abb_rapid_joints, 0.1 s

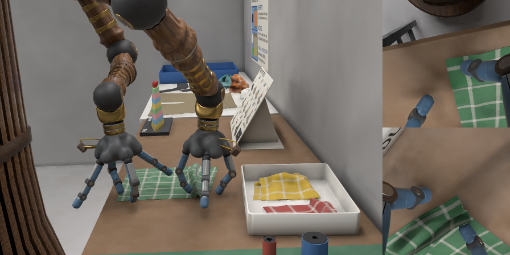R joints 22 61 -122 79 67 -59 -110, 552 -36 25, -9 0 -100, -100 -1 9, 64, tips 0 -42 178, 146 0 157, 0 42 179, -146 0 157. L joints 38 30 -124 102 19 -84 33, 327 -66 30, 9 0 -100, -58 81 -5, 65, tips 0 42 179, 144 0 160, 0 -42 179, -146 0 158. Torso joints 610. Base. Camera 589 -1220 522, -6 97 -26, 100 5 -4
T_ROB_R: MoveAbsJ [21.8,60.5,-121.6,78.9,67.5,-58.7,-109.6], vmax, fine, tool0;
T_ROB_R: g_MoveTo 64.4;
T_ROB_R: Set_thumb [0.0,-41.8,178.4];
T_ROB_R: Set_index [145.6,0.1,157.2];
T_ROB_R: Set_middle [0.1,42.2,179.0];
T_ROB_R: Set_ring [-145.6,-0.1,157.5];
T_ROB_L: MoveAbsJ [38.4,30.0,-124.0,102.0,19.3,-84.4,33.3], vmax, fine, tool0;
T_ROB_L: g_MoveTo 64.5;
T_ROB_L: Set_thumb [0.0,41.8,178.7];
T_ROB_L: Set_index [143.8,0.1,159.5];
T_ROB_L: Set_middle [0.1,-42.3,178.9];
T_ROB_L: Set_ring [-145.8,-0.1,157.7];
Set_torso [609.9];
Set_base [0.0,0.0,0.0];

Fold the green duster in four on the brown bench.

T_ROB_R: MoveAbsJ [22.1,61.0,-121.5,79.8,67.4,-59.1,-109.1], vmax, fine, tool0;
T_ROB_R: g_MoveTo 64.0;
T_ROB_R: Set_thumb [0.0,-41.9,178.4];
T_ROB_R: Set_index [145.3,0.1,157.7];
T_ROB_R: Set_middle [0.0,42.0,178.7];
T_ROB_R: Set_ring [-145.9,-0.2,157.2];
T_ROB_L: MoveAbsJ [38.5,30.2,-124.1,102.9,19.4,-85.0,33.4], vmax, fine, tool0;
T_ROB_L: Set_index [146.6,0.1,156.8];
T_ROB_L: Set_middle [0.2,-42.4,178.9];
T_ROB_L: Set_ring [-145.7,-0.1,158.4];
Set_base [0.0,-0.1,0.0];
